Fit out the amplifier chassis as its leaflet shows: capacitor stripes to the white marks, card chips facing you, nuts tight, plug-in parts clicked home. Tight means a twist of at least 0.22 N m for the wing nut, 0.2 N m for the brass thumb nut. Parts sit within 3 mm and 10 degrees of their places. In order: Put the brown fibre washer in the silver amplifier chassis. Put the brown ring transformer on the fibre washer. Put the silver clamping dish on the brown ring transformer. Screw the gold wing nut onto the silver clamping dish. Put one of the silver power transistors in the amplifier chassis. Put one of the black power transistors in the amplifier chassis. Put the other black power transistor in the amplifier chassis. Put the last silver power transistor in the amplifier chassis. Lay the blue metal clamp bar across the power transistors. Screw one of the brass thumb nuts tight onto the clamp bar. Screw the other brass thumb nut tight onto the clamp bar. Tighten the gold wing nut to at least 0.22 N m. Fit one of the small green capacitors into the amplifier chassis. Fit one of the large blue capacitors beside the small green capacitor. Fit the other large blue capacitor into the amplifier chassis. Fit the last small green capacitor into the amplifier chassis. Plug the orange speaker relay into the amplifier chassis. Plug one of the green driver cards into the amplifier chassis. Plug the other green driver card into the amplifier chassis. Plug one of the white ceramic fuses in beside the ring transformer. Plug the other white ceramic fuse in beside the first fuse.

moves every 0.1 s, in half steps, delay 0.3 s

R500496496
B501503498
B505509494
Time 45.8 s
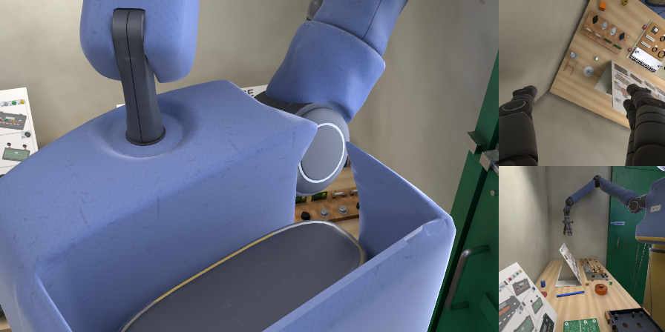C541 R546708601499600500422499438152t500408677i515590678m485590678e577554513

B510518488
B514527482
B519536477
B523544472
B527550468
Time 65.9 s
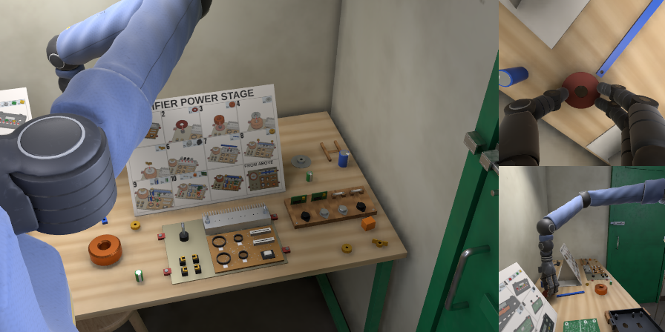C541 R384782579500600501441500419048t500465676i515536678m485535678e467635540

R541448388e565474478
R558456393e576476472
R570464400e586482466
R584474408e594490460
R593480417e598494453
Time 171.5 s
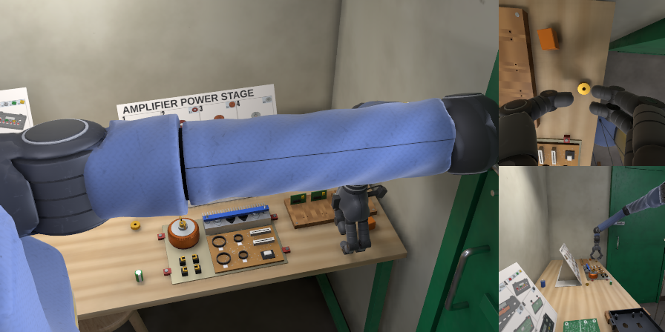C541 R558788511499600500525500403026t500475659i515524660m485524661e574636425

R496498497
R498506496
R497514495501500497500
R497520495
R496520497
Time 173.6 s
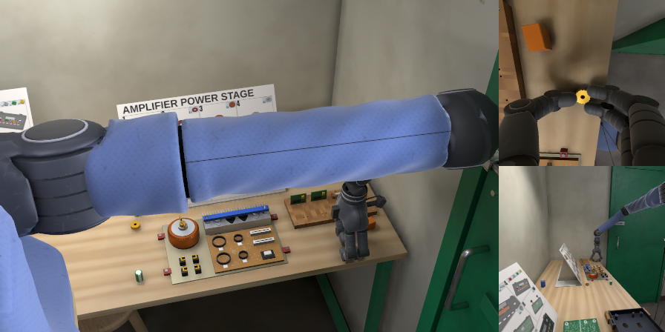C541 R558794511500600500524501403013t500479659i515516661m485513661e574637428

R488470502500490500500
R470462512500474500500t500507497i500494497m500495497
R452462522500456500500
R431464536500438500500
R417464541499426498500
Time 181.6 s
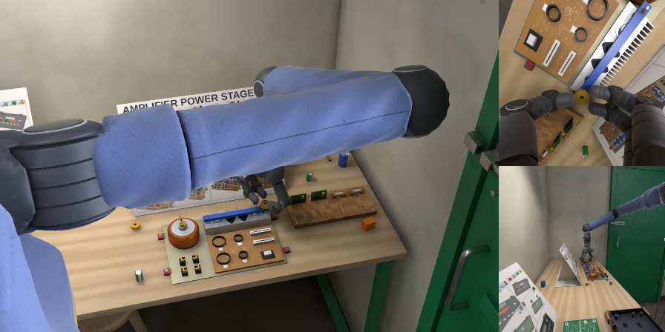C541 R507782538499600500420499560022t500477659i515521660m485521660e564645459

R499498498502402499500
R499496498502402499500
R498496496500402500500
R499496498500402500500
R499496498502402499500
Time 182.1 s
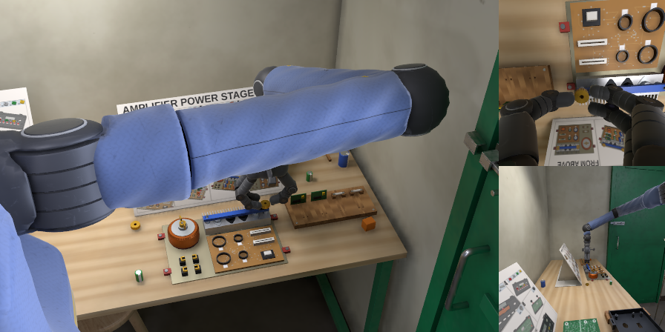C541 R507782538499600500404499471022t500477659i515521660m485521660e564645459

R499496498502402499500
R498496496502402499500
R496498497500402500500e500496504
R498498496500400500500
R498496501502400499500
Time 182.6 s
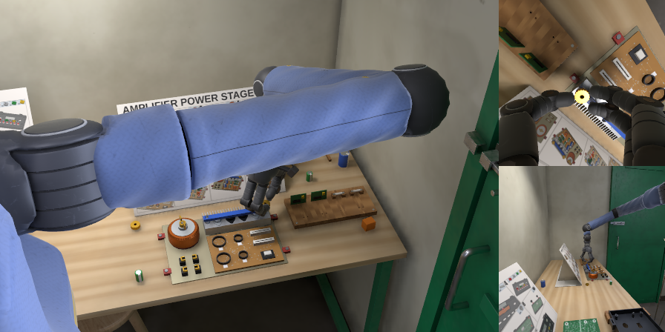C541 R507782538499600500463500407022t500477659i515521660m485521660e564645459

R498496496502402499500
R498496496500402500500
R498496496500402500500
R499496498500402500500
R499496498502402499500
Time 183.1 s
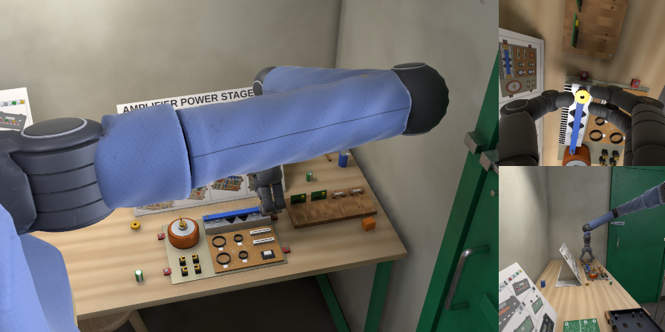C541 R507782538499600500550501413022t500477659i515521660m485521660e564645459

R499498498503402501500
R498498496501402502500
R498496496500402500500
R499496498502412499500e499496507
R499496498502448499500
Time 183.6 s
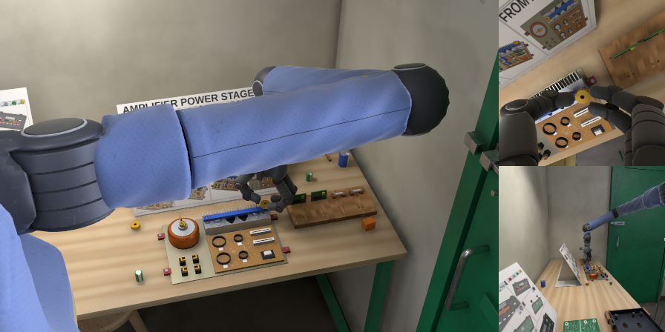C541 R507782538499600501599501484022t500477659i515521660m485521660e564645459

hold
hold
hold
hold
hold
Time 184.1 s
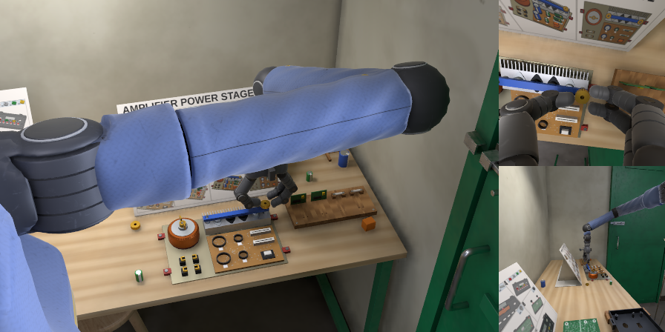C541 R507781538499600501594501533022t500477659i515521660m485521660e564644459

hold
R498496496
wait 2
Rt500502500i500498500m500499500
R498498496500504500500t500505499i500495500m500495500
R498498496500518500500t500505500
R499496498500536500500t500504500i500495500m500495500
R499496498500562500500t500498500i500499500m500499500
R499496498498586501500t500501498i500498499m500499499
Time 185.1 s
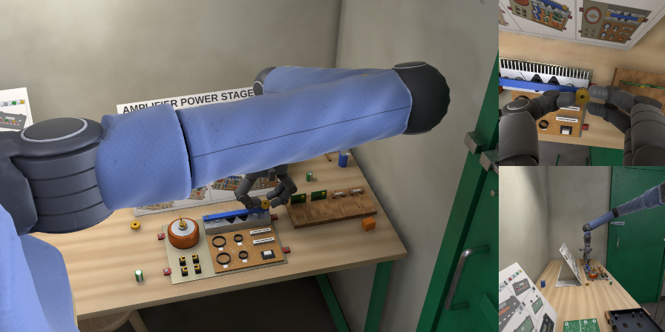C541 R507782538499600501596501528014t500481659i515517660m485518660e564644459

R499496498498598501500t500504497i500497498m500498499
R498498496500600500500t500507497i500494497m500495498
R500496496500600500500t500507497
R500496496500600500500
R500498496499600498500i500494497m500495498
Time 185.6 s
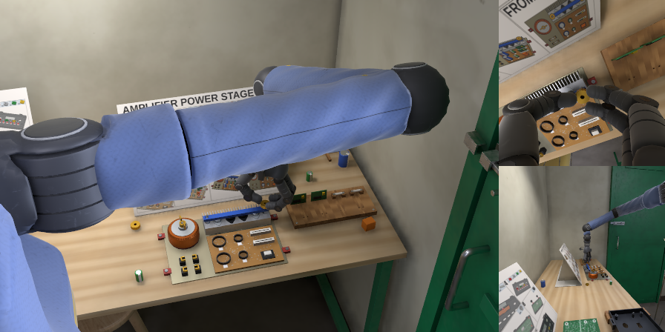C541 R507782538499600500590501456013t500481658i515516660m485516659e564645459

R498498496499600498500
R498498496498600501500
R498498496498598501500
R499498494500598500500
R497498495500600500500e500498504
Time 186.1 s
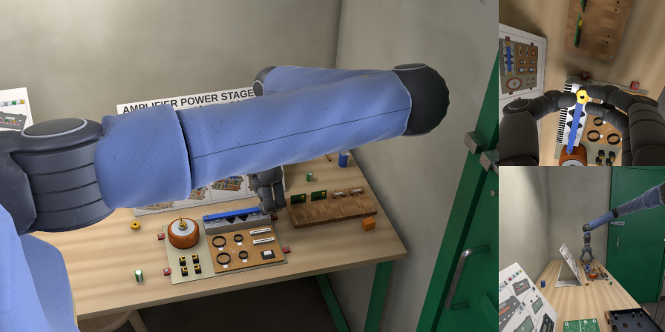C541 R507782538499600500520501402013t500481658i515516660m485516660e564645459

R497498495500600500500
R498498496498602501500
R497498495498602501500
R497498495498600501500
R497498495498600501500
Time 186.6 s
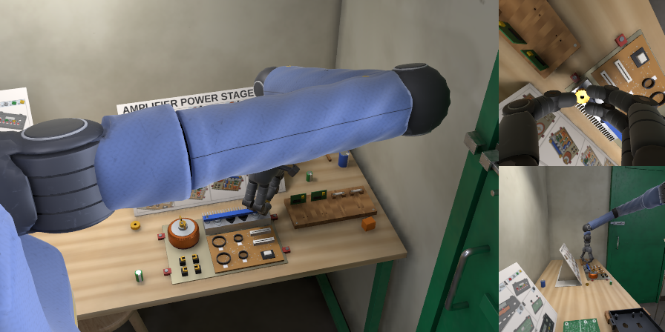C541 R507782538499600501436500423013t500481658i515516660m485516660e564645459

R497498495498600501500
R497498495500600500500
R498498496500598500500
R498498496498598501500
R498498496498600501500
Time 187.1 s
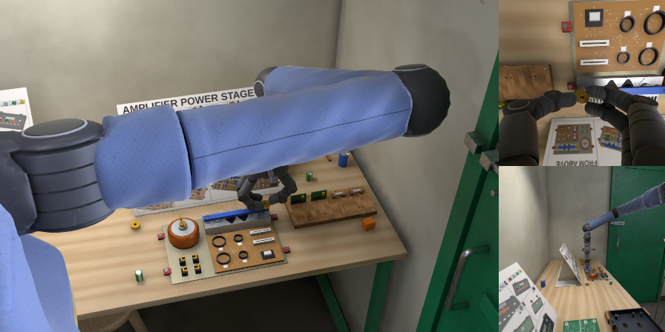C541 R507782538499600501400499503013t500481658i515516661m485516660e564645458

R496498497500600500500e500498504
R496498497500600500500
R496498497500600500500
R498498496500600500500
R498498496500598500500
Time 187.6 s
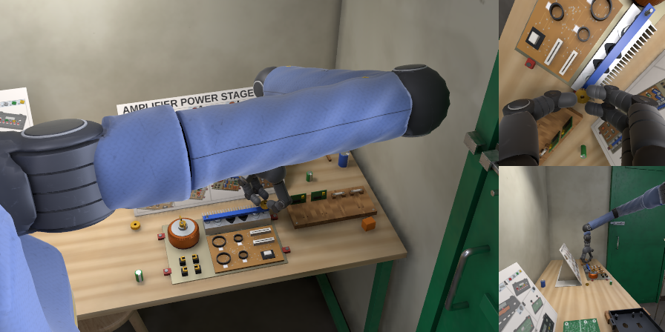C541 R507782538499600500440499580012t500481658i515516661m485516660e564645459

R498498496499600503500
R498498496501600502500
R498498496500600500500
R499498498500588500500
R499498498500552500500
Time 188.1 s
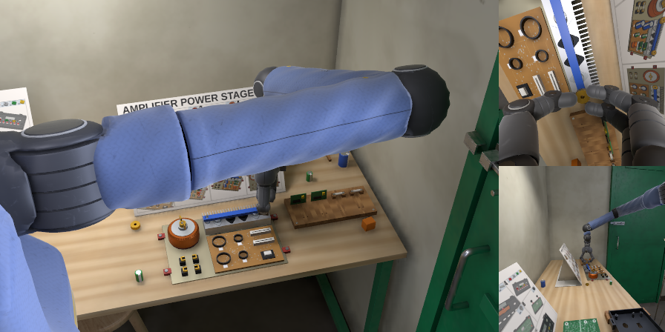C541 R507782538499600500526500596012t500481658i515516661m485516660e564645458

hold
hold
R499498498500498500500
R499498498500494500500t500503499i500497499m500498499
R499498498500476500500t500499500i500501500m500501500
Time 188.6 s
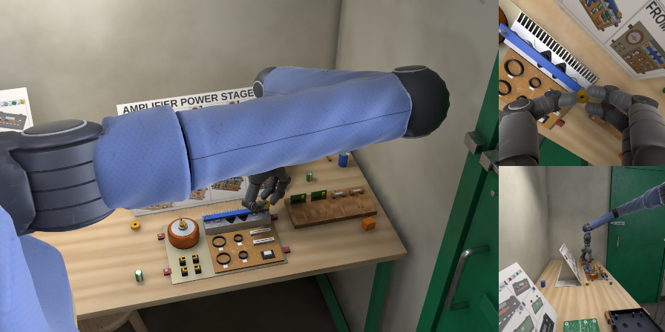C541 R507782538499600500563500578012t500481658i515516661m485516660e564646459

R498498496500454500500t500498500i500502500m500502500
R498498496500428500500t500497500i500504500m500504500
R499496498502410499500t500497500i500505500m500504500e500496504
R499496498502404499500m500503500
R499494498502398499500m500502500
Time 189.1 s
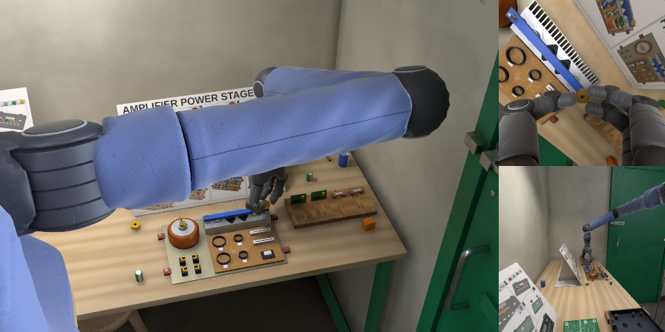C541 R507782538499600500535501593016t500479659i515518661m485518660e564646459

R498496496500398500500
R499496498500402500500i500500499
R499498498500402500500
R499498498500402500500
R499496498502402499500
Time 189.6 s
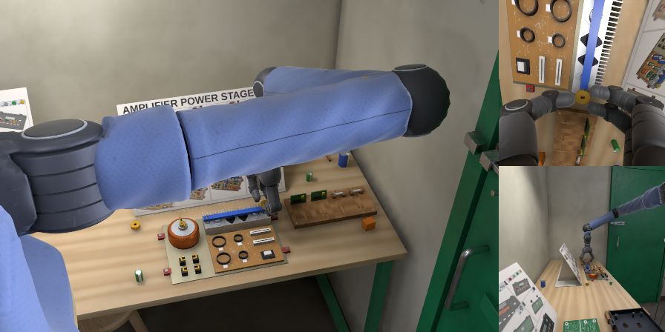C541 R507782538499600500450499587021t500477658i515522660m485521660e564645459

R499496498502402499500
R498496496500400500500
R497496499500400500500
R499496498502402499500e500496504
R499498498502402499500
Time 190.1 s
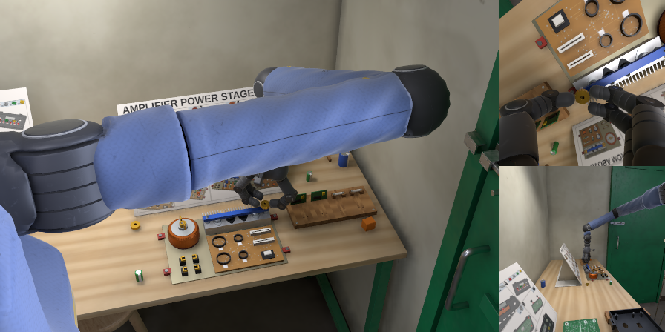C541 R507782538499600500400499506021t500477658i515521660m485521660e564646459

R497496499502400499500
R498498496500400500500
R498496496500402500500
R499496498500402500500
R499496498502402499500
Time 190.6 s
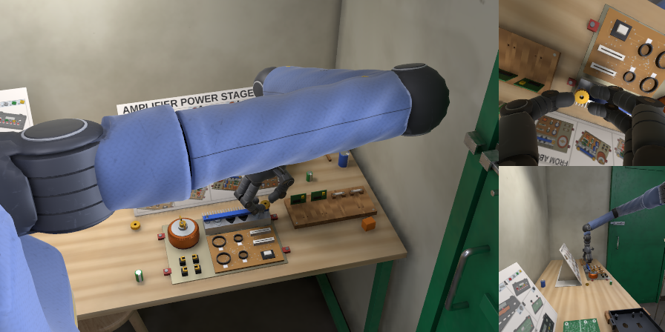C541 R507782538499600500427499432021t500477658i515521660m485521660e564645459

R499496498502402499500
R498496496502400499500
R496496497500400500500
R498498496500402500500e499496507
R499498498500402500500
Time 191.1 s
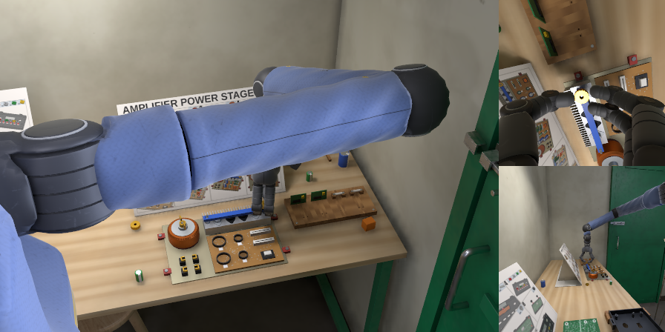C541 R507782538499600500507500400021t500477658i515521660m485521660e564645459

R499496498503396501500
R498496496503398501500
R500496496500402500500
R499496498500402500500
R497498499502402499500
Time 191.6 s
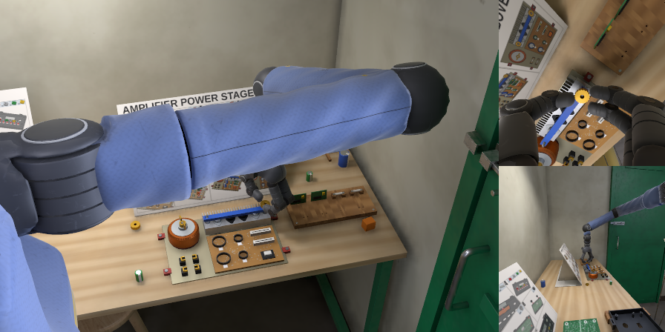C541 R507782538499600501582502443021t500477658i515521660m485521660e564644459

R499496498502402499500
R498496496500412500500
R498496496500448500500
hold
hold
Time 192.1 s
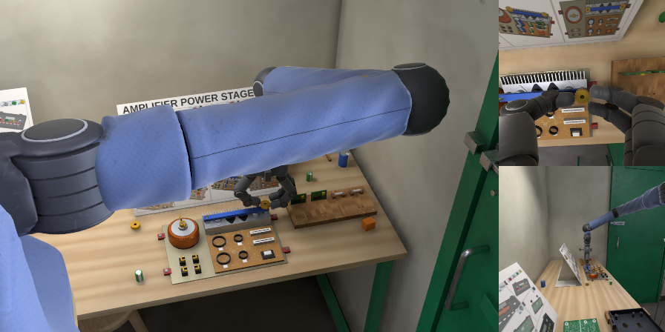C541 R507782538499600500597501526021t500477658i515521660m485521660e564645459

Rt500502500i500499500m500498500
R499498498500506500500t500505500i500495500m500495500
R499498498500520500500
R499496498500536500500t500504500i500495500m500495500
R499496498500562500500t500499500i500499500m500499500
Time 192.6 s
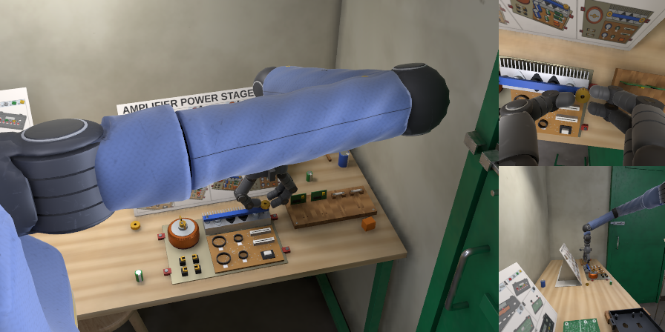C541 R507782538499600500595501532018t500479658i515520660m485519660e564645459

R499496498500586500500t500501498m500499499
R499496498500598500500t500504497i500498498m500498498
R498496496500600500500t500506496i500496497m500496497e500496504
R499498498500600500500t500506497m500496498
R501496497500600500500t500507497i500494498m500495499
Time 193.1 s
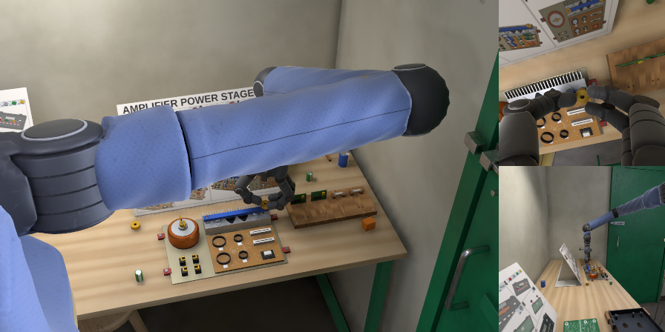C541 R507782538499600500596501473013t500481658i515517660m485515659e564645459

R500496496500600500500m500495498
R500496496498600501500
R500498496498598501500
R500498496497598499500
R500498496499600498500
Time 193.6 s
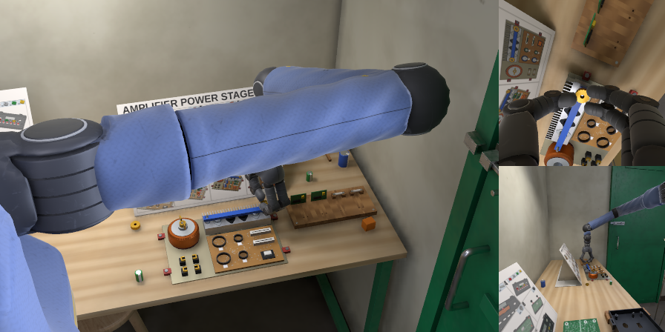C541 R507782538498600501538501407012t500481659i515516660m485515659e564645459

R500498496500600500500
R500498496500600500500
R500498496498600501500
R499498494498600501500
R499498494498600501500
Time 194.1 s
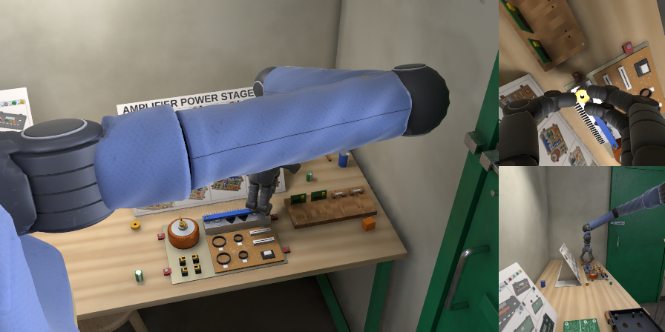C541 R507782538499600501451500413012t500481659i515516660m485515659e564645459

R499498494498600501500e500498504
R499498494498598501500
R497498495500600500500
R497498495500600500500
R497498495500600500500
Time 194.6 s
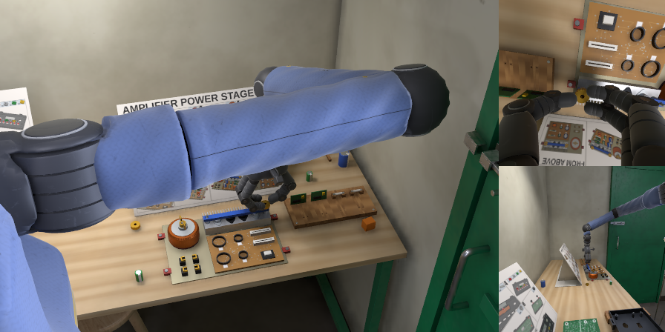C541 R507782538499600500400499493012t500481658i515516660m485515659e564645459

R497498495498600501500
R497498495498600501500
R497498495500598500500
R495498496500598500500
R495498496500600500500
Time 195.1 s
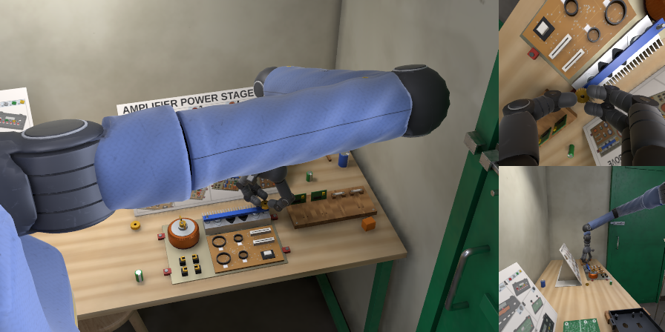C541 R507782538499600500427499568012t500481658i515516660m485515659e564645459

R495498496498600501500e500496504
R496498497500600500500
R496498497500600500500
R496498497500600500500
R496498497500586500500
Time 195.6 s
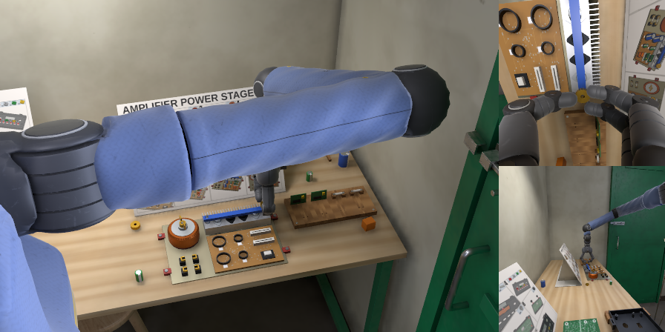C541 R507782538499600500518500598012t500481659i515517660m485515659e564645459

R497498499500550500500
R499498498500518500500
hold
hold
R499498498500498500500t500505498i500496498m500497499
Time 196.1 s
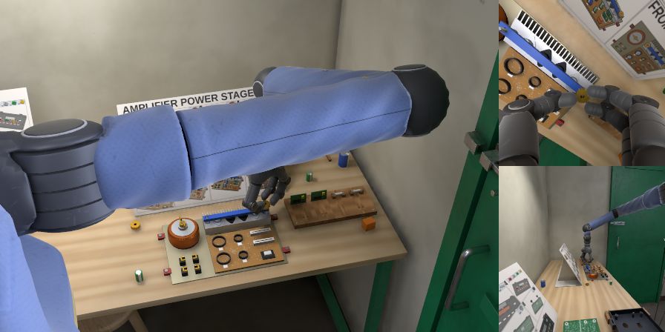C541 R507782538499600500563501578012t500481659i515517660m485515659e564645459

R499498498500494500500t500501500i500499500m500499500
R499498498500476500500t500499500i500501500m500501500
R499498498502454499500t500497500i500503500m500503500
R496498497502428499500t500496500i500504500m500505500
R498496496500410500500i500504500m500505500
R498496496500402500500t500499500i500502500
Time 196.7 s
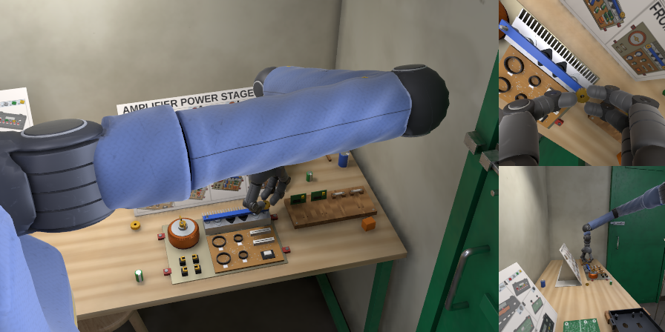C541 R507782538499600500553501585013t500481659i515517660m485515659e564645459

R499496498500402500500
R499496498500402500500
R499496498500402500500
R499496498502402499500
R499496498503402501500e500496504
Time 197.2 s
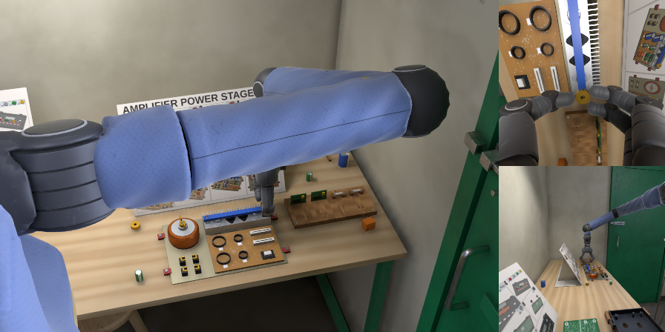C541 R507782538499600500475500597021t500477659i515521660m485520660e564646459

R498496496500402500500
R497496499500394500500
R499498498500396500500
R499498498502402499500
R499496498502402499500
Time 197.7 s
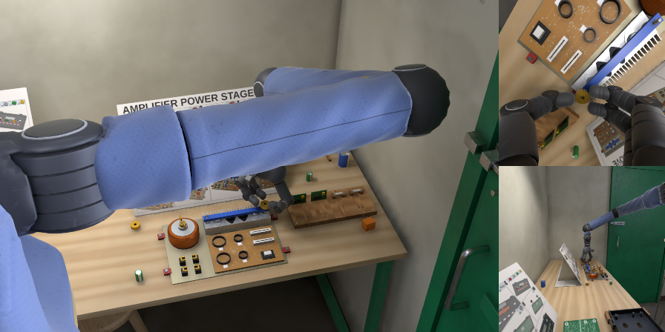C541 R507782538499600500409499541021t500477659i515521660m485521660e564645459

R498496496502402499500
R498496496500402500500
R499496498500400500500
R497496499500400500500
R499498498502402499500
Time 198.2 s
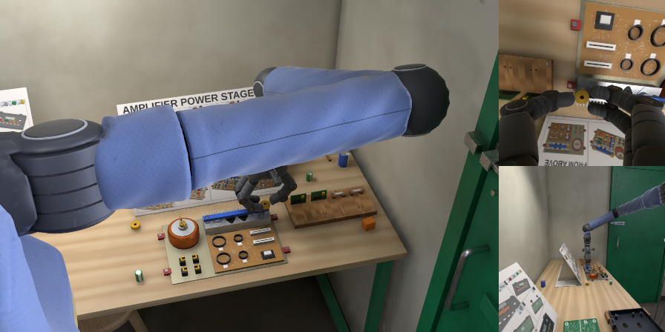C541 R507782538499600500411499454021t500477659i515521660m485521660e564645459

R498498496502402499500e500496504
R498496496500402500500
R497494499501400502500
R498498496500400500500
R499498498502402499500
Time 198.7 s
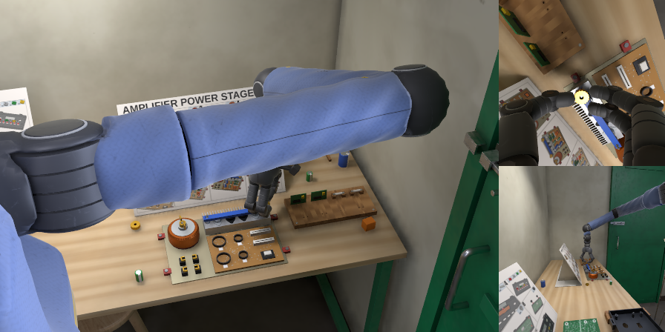C541 R507782538499600500479500402021t500477659i515521660m485521660e564645459

R499496498502400499500
R499496498502400499500
R498496496500402500500
R498496496500402500500
R498496496501402502500
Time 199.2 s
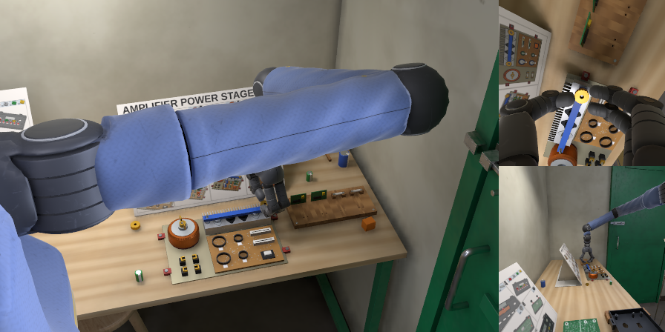C541 R507782538499600500571501430021t500477659i515521660m485521660e564645459

R498498496503402501500
R499498498502402499500e500496504
R499496498502414499500
R497494499500448500500
hold
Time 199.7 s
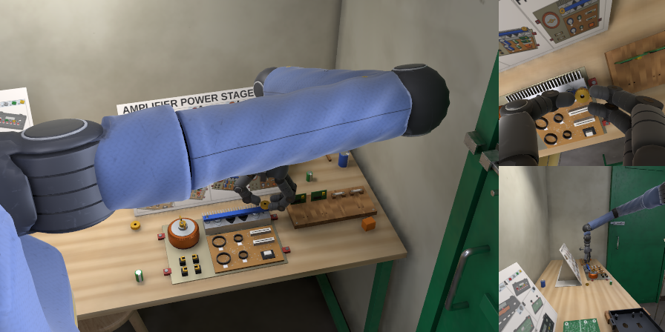C541 R507782538499600501600501502021t500477659i515521660m485521660e564645459

hold
R499498498500502500500t500503500i500498500m500499501
R499496498500506500500t500506500i500495500m500496501
R499496498500518500500t500506500i500495500
R498496496500536500500i500495500m500495500
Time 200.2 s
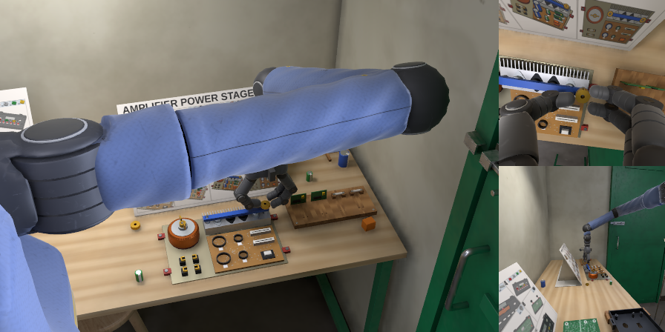C541 R507782538499600500594501533020t500478659i515521660m485521660e564644459

R499498498500564500500t500500499i500500499m500499499
R501498497500586500500t500502497i500497498m500498498
R501498497500598500500t500505496i500495497m500497498
R499496498500600500500t500507496m500496498
R498496496500600500500t500508496i500494498m500495498
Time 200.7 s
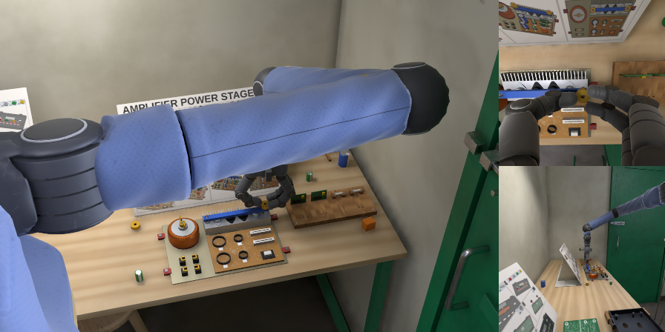C541 R507782538499600500600501499013t500481659i515517660m485516660e564645459

R498496496500600500500
R500496496498600501500
R500496496498600501500
R500498496497600499500
R500498496499598498500e499496507
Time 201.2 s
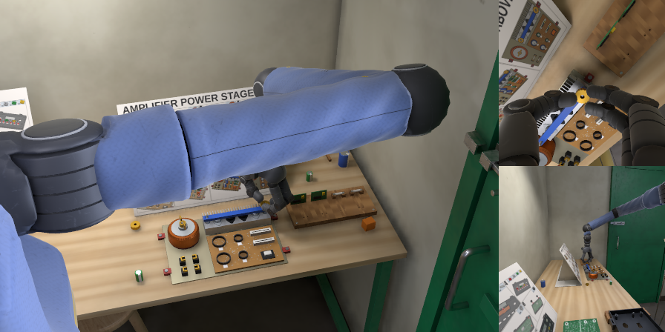C541 R507782538499600501561501421013t500481659i515516660m485515660e564645459

R500498496500598500500
R500498496500602500500
R500498496498602501500
R500498496498600501500
R499498494498600501500
